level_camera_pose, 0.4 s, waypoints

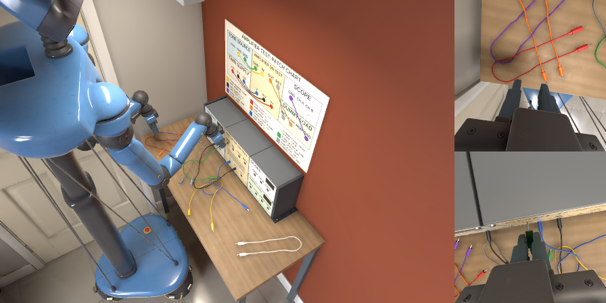R -28 1136 1070, 35 91 21, 52 0 -85, 11. L -392 1167 1212, 12 99 7, 51 0 -86, 30. Base. Camera 1318, 0 74 67, 100 0 0
R493784518535591521552500415011 L402792553512599507551500414030 B500500500

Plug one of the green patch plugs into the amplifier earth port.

R498784521535591521552500415000
